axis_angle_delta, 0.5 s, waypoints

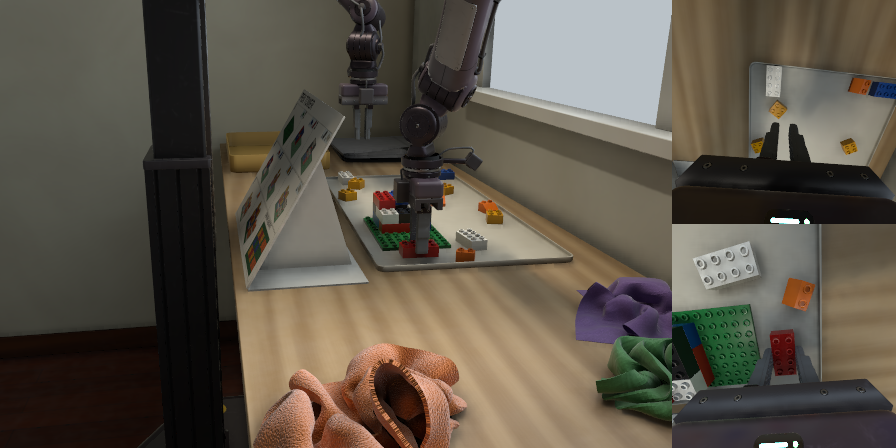R 295 -172 30, 0 -1 -100, -4 -100 1, 30. L 303 349 136, 0 0 -100, 100 0 0, 13. Base. Camera -33 -1217 394, 16 94 -29, 99 -17 1

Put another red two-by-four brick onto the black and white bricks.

right position: 1.4 4.7 4.4; rotation: 0.00 0.00 -1.00 28.8; gripper: 0.0
left position: 0.0 0.0 0.0
base: 0.0 0.0 0.0
